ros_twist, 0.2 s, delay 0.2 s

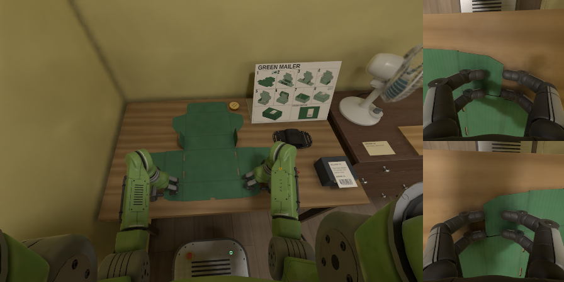R 375 -219 1, -7 19 -98, 2 98 19, 24, tips 18 -20 131, 18 20 130, -18 21 130, -18 -20 129. L 375 171 1, -7 -19 -98, -1 98 -19, 25, tips 18 21 131, 18 -20 131, -18 -20 130, -18 20 129. Base. Camera 100 -4 803, 55 -3 -84, -6 -100 0

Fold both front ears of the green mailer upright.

right_twist: {linear: {x: 0.003, y: 0.019, z: 0.066}, angular: {x: 0.00, y: 0.00, z: 0.00}}
right_gripper: {position: 0.015}
right_thumb: {thumb_x: 0.000, thumb_y: 0.000, thumb_z: 0.000}
right_index: {index_x: 0.000, index_y: 0.000, index_z: 0.000}
right_middle: {middle_x: 0.000, middle_y: 0.000, middle_z: 0.000}
right_ring: {ring_x: 0.000, ring_y: 0.000, ring_z: 0.000}
left_twist: {linear: {x: 0.000, y: -0.021, z: 0.067}, angular: {x: 0.00, y: 0.00, z: 0.00}}
left_gripper: {position: 0.015}
left_thumb: {thumb_x: 0.000, thumb_y: 0.000, thumb_z: 0.000}
left_index: {index_x: 0.000, index_y: 0.000, index_z: 0.000}
left_middle: {middle_x: 0.000, middle_y: 0.000, middle_z: 0.000}
left_ring: {ring_x: 0.000, ring_y: 0.000, ring_z: 0.000}
cmd_vel: {linear: {x: 0.000, y: 0.000}, angular: {z: 0.00}}
